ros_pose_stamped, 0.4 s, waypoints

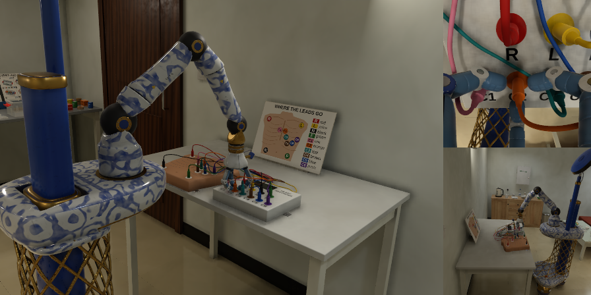R 464 -136 55, 0 -1 -100, -51 -86 1, 26, tips 0 -21 132, 18 11 132, -18 10 132. Base. Camera -571 -1042 614, 70 66 -28, 69 -72 3
pose: {position: {x: 0.4635, y: -0.1361, z: 0.0550}, orientation: {x: 0.964, y: -0.264, z: 0.000, w: 0.004}}
gripper: {position: 0.0261}
thumb: {thumb_x: 0.0000, thumb_y: -0.0211, thumb_z: 0.1324}
index: {index_x: 0.0183, index_y: 0.0106, index_z: 0.1323}
middle: {middle_x: -0.0181, middle_y: 0.0104, middle_z: 0.1324}
base: {forward: 0.0000, left: 0.0000, turn_left: 0.000}

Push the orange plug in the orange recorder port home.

pose: {position: {x: 0.4628, y: -0.1360, z: 0.0726}, orientation: {x: 0.964, y: -0.264, z: 0.000, w: 0.003}}
gripper: {position: 0.0257}
thumb: {thumb_x: 0.0000, thumb_y: -0.0208, thumb_z: 0.1321}
index: {index_x: 0.0192, index_y: 0.0117, index_z: 0.1329}
middle: {middle_x: -0.0171, middle_y: 0.0104, middle_z: 0.1324}
base: {forward: -0.0001, left: 0.0001, turn_left: 0.000}
